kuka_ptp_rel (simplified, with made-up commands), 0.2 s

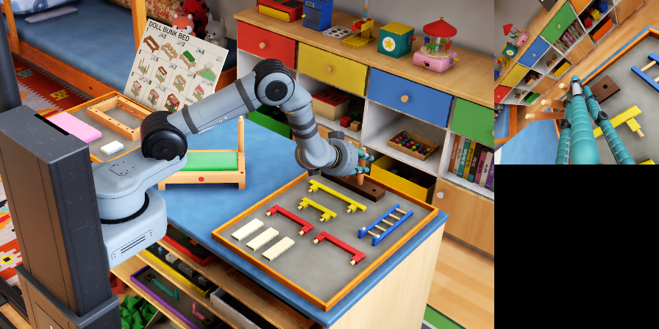R joints -2 38 57 103 -33 -52 30, 771 -218 102, 86 0 -50, 0 -100 0, 26. Torso joints 735. Base. Camera -578 -1011 1106, 61 57 -55, 69 -73 1

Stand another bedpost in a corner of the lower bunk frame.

PTP_REL {A1 0.21, A2 -0.23, A3 -1.03, A4 0.41, A5 -0.56, A6 0.50, A7 0.48}
GRIP(17.5)
